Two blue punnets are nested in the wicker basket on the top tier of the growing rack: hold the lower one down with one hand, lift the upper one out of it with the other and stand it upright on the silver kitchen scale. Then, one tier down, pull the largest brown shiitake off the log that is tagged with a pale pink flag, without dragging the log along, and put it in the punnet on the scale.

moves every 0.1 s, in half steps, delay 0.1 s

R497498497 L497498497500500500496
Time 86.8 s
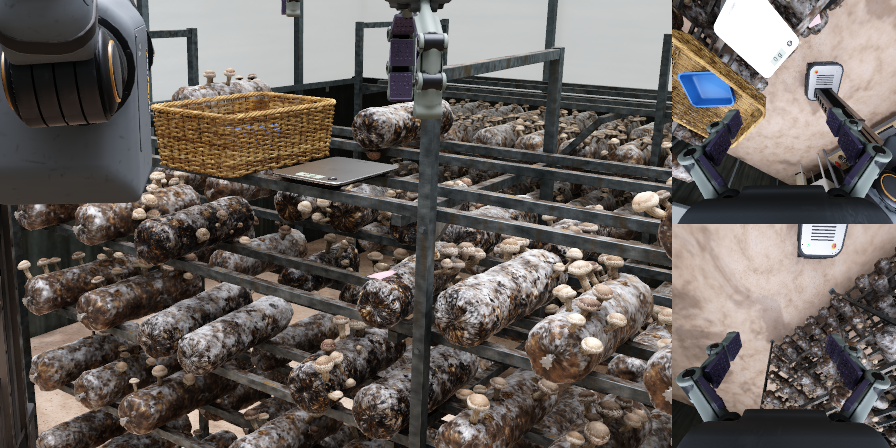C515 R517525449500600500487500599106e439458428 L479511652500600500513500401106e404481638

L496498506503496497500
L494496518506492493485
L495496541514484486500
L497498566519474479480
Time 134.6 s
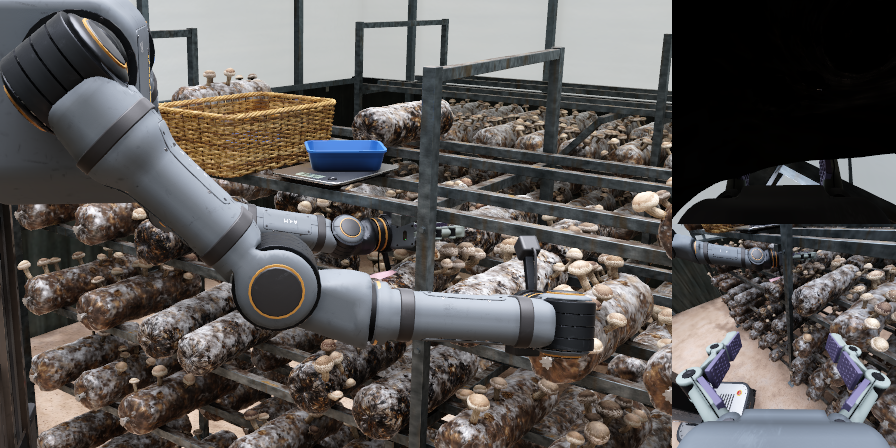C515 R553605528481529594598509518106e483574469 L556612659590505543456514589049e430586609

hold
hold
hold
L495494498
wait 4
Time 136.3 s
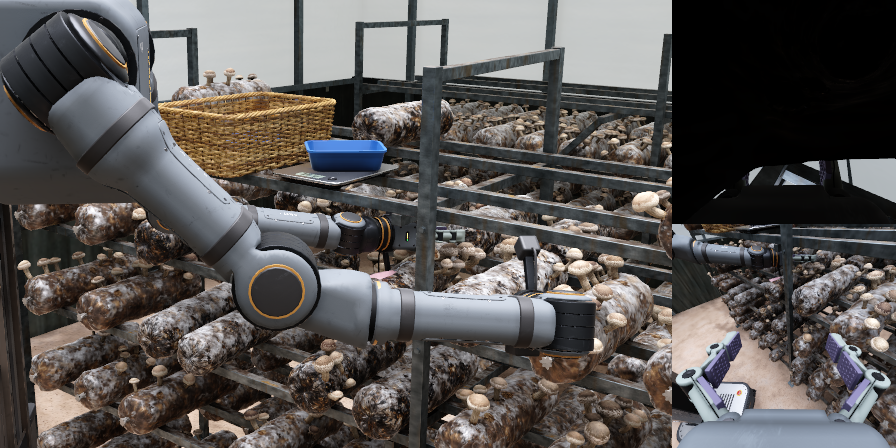C515 R553605528481529594598509518106e483574469 L556615658587514547451513586049e431587607

L500522485492492518500
L500520485492492518500
L501518487493494516500
L500512489
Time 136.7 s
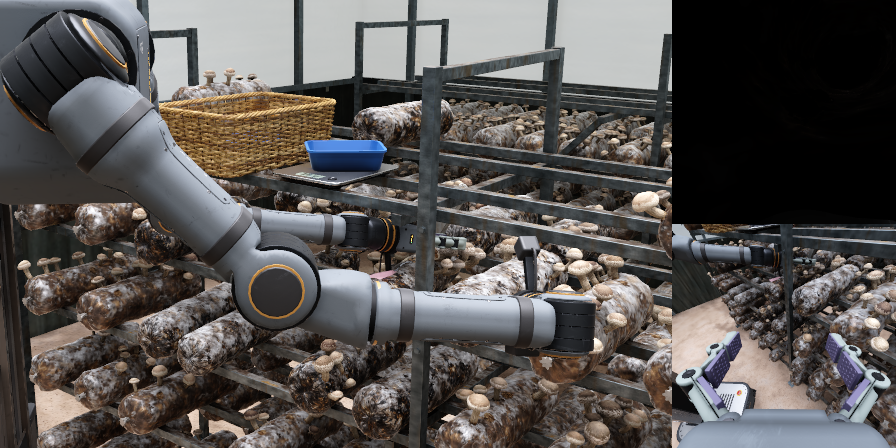C515 R553605528481529594598509518106e483574469 L556618656583524550446511584049e432587605

hold
hold
hold
hold
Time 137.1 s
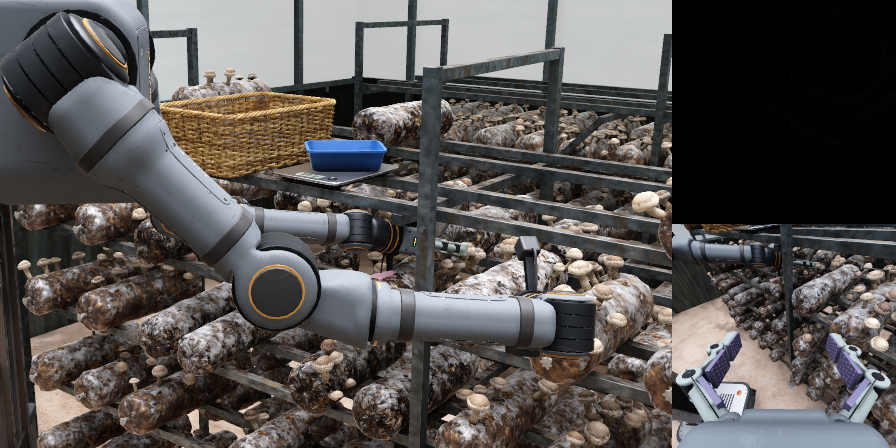C515 R553605528481529594598509518106e483574469 L556620655582527551445511583049e433587605

L497496499500500500483
hold
hold
hold
hold
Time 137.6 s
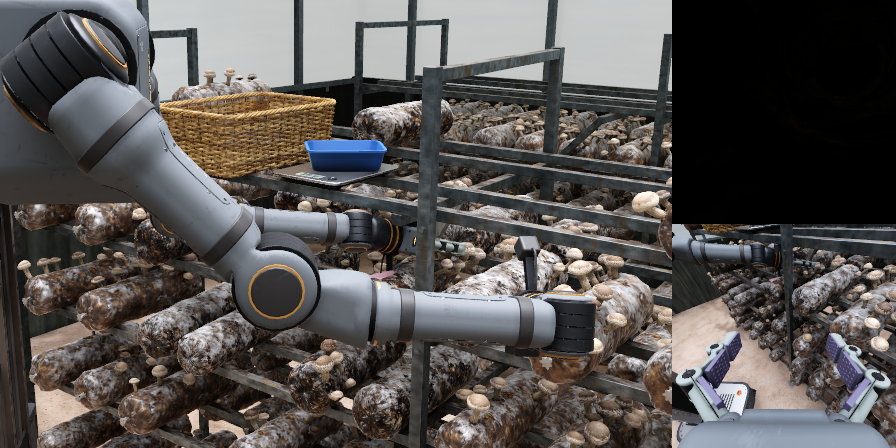C515 R553605528481529594598509518106e483574469 L556620656582527551445511583034e433587605

hold
hold
hold
L498492501503502497500
L496486506505504491500
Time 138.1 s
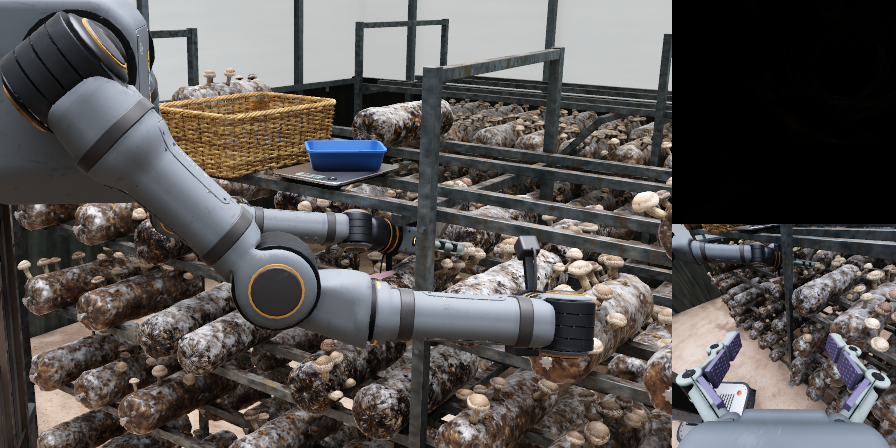C515 R553605528481529594598509518106e483574469 L556620656582527551445511583033e433587605

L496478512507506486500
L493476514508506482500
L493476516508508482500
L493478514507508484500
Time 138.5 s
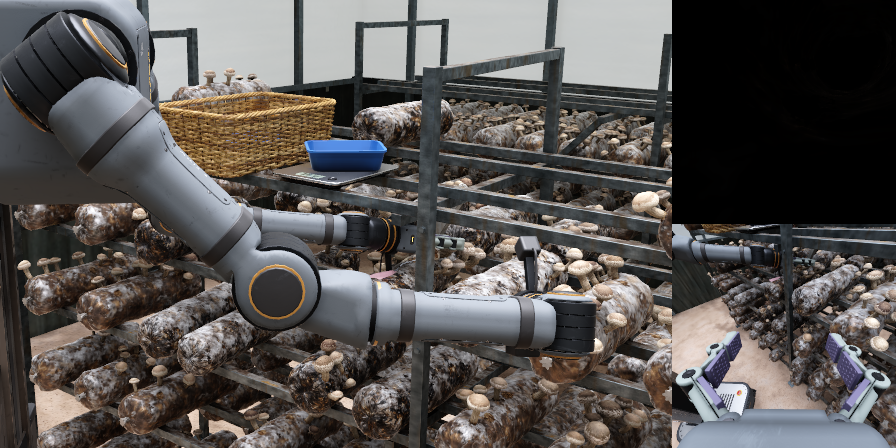C515 R553605528481529594598509518106e483574469 L556617657585519549448512585033e431587607

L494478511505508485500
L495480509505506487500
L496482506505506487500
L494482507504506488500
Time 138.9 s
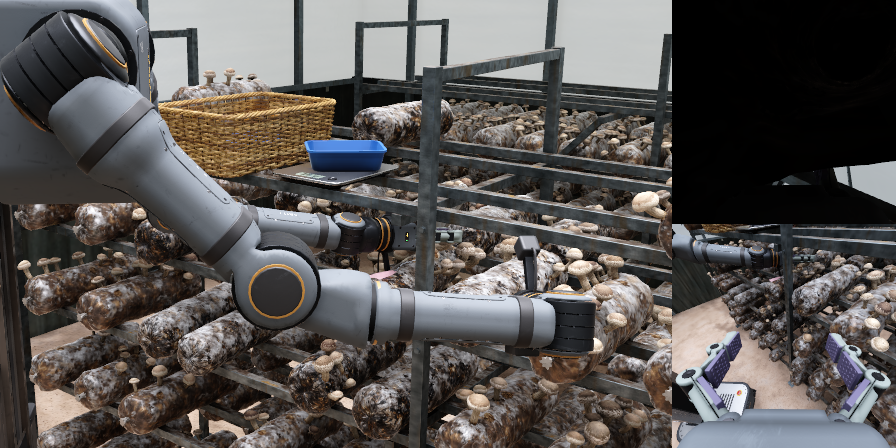C515 R553605528481529594598509518106e483574469 L555614660588511546453513587034e430586608

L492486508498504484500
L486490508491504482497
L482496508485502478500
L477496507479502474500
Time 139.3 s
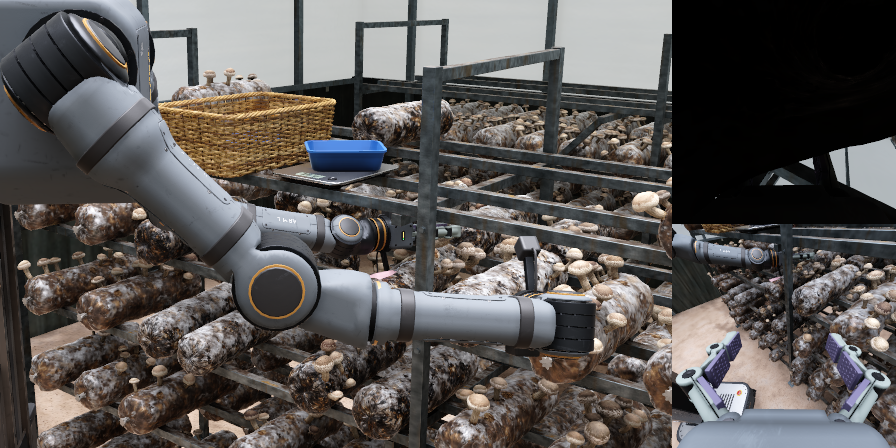C515 R553605528481529594598509518106e483574469 L554613661590504544456518588035e430586610

L473498509473500470500
L470500510467502468500
L465498510464502470500
L460498508460502471500
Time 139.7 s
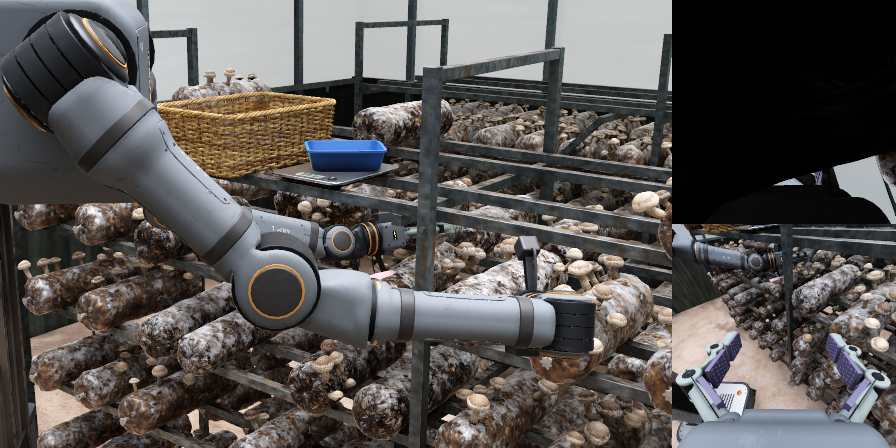C515 R553605528481529594598509518106e483574469 L551613663590497543461538584033e428585610

L457494507456500473500
L456494503455500475500
L455492501455500475500
L455494497456500477500
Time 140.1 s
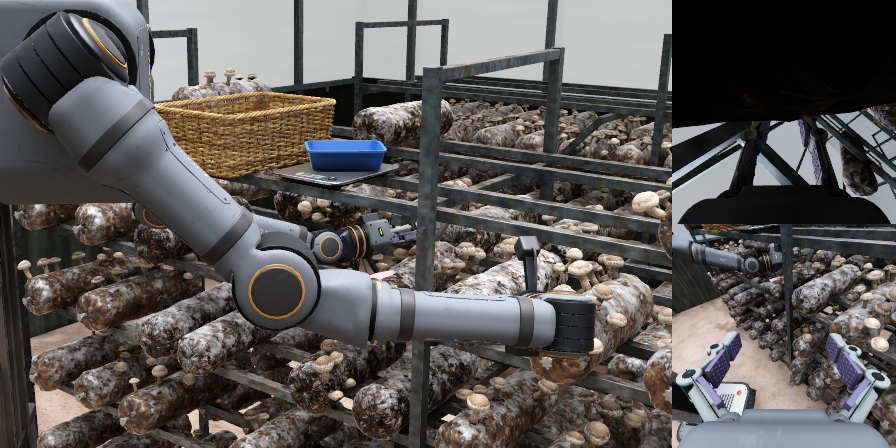C515 R553605528481529594598509518106e483574469 L544613665590495544468561572033e422585612

L458492493453498476500
L459492489453498476500
L459490484453498476500
L457490481456498477500
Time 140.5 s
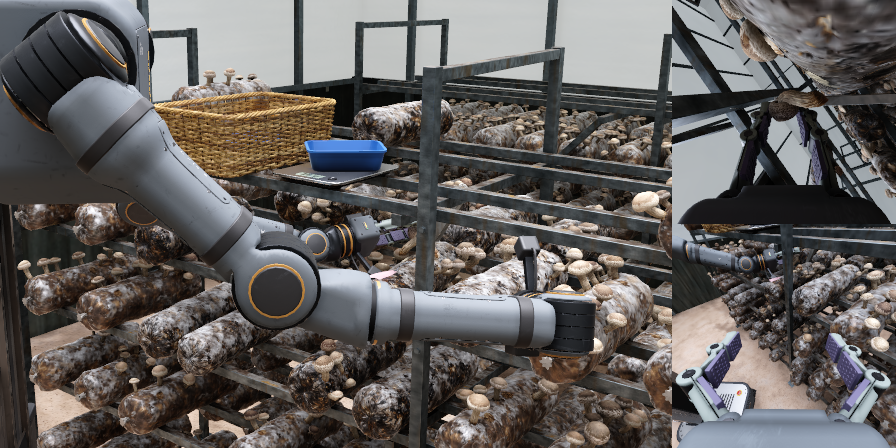C515 R553605528480529594598509518106e483574469 L538612664589495546477581554033e414585613

L452492472457496479500
L444492465459494480500
L435492447466494486500
L429492432476496490500
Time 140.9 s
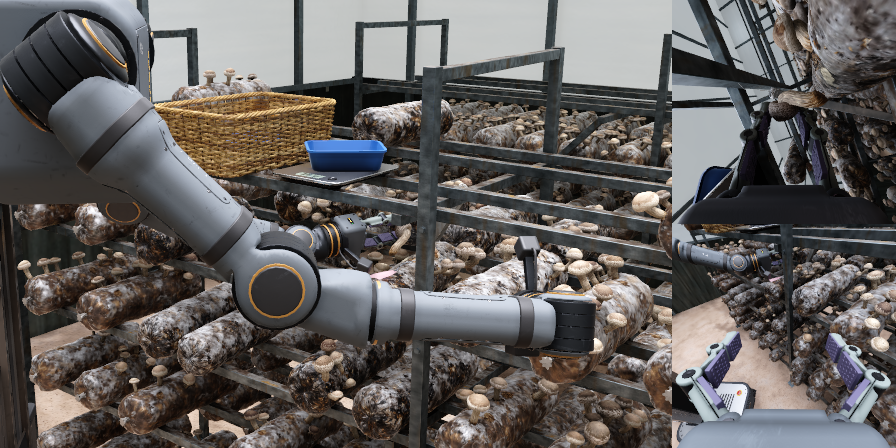C515 R553605528480529594598509518106e484574469 L530612660587496549486594532033e405584613

L423490417486496497500
L420490410492496501500
L419488404493496503500
L419490404495498504500
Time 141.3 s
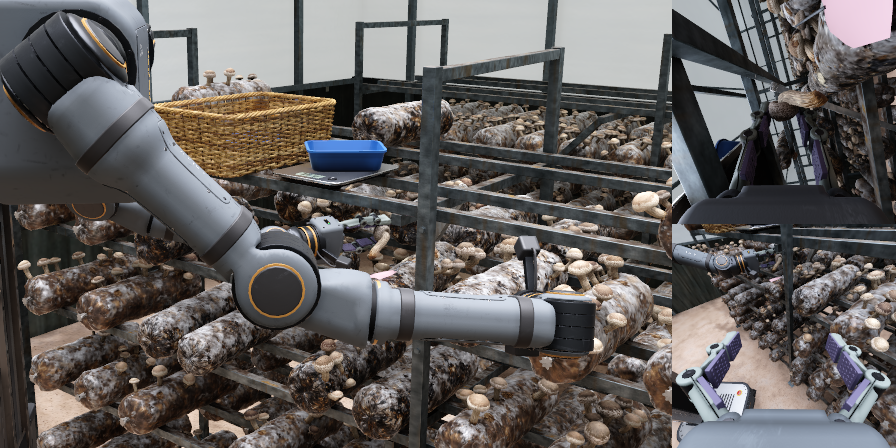C515 R553605528480529594598509518106e484573469 L518611648586500551487597522033e392581610

L419490404495498504500
L421490407497498503500
L430488421497498503500
L444490437498498501500
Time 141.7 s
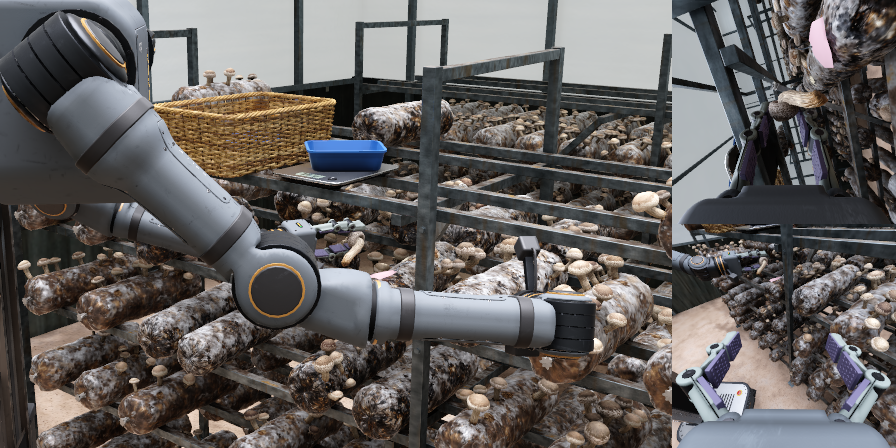C515 R553605528480529594598509518106e484573469 L505610633585504553484597519033e379579601

L466492460
L483496479500500500500
hold
hold
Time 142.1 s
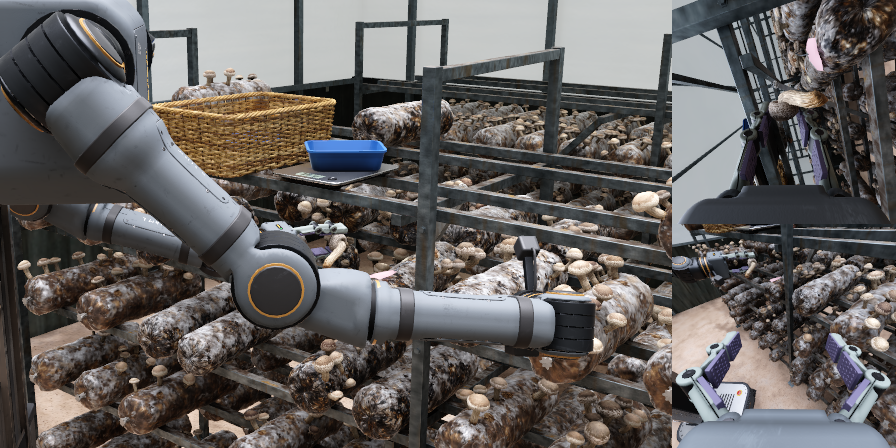C515 R552605528481529594598509518106e484573469 L500609627584505553483597518033e375578597

hold
hold
hold
hold
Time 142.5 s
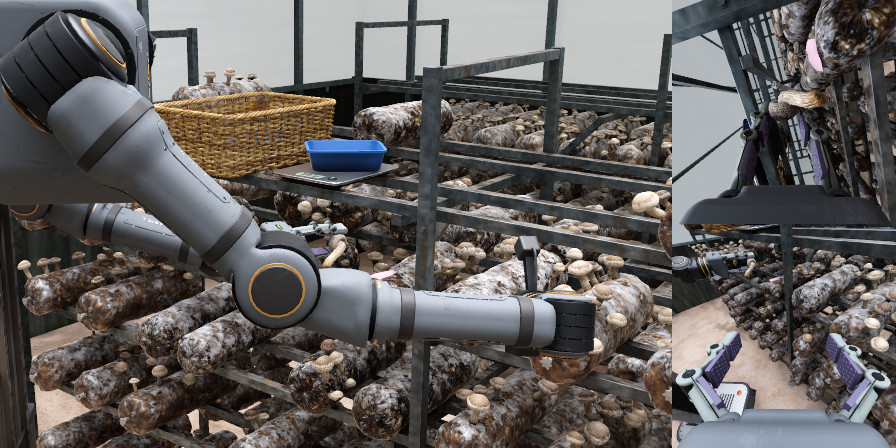C515 R553605528481529594598509518106e484573469 L500609627585505553483597518033e375578597

L499500498
L499500498
hold
hold
